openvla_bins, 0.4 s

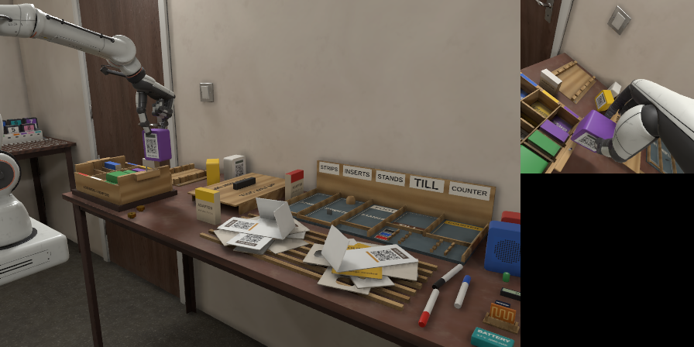R -374 -162 1443, 2 97 24, 58 -21 79, 28, tips 20 32 177, 22 100 178, 9 63 89, -14 61 80, -31 59 72. Base. Camera 470, -2 -97 -25

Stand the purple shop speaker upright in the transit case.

98 125 182 127 143 131 24 129 128 127 128 128 128 128 128 128 128 128 128 128 128 128 128 128 128
